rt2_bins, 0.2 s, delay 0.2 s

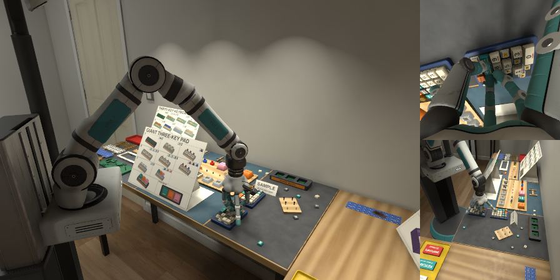R 589 17 42, 0 0 -100, -82 57 0, 13, tips 0 -14 147, 111 -36 131, 8 11 146, -9 12 146, -106 -35 135. Base. Camera 255 -787 644, 26 90 -34, 96 -29 -2

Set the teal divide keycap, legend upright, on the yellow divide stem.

0 128 128 128 128 128 128 212 128 124 128 129 128 127 130 130 129 126 131 128 127 128 128 128 128 128
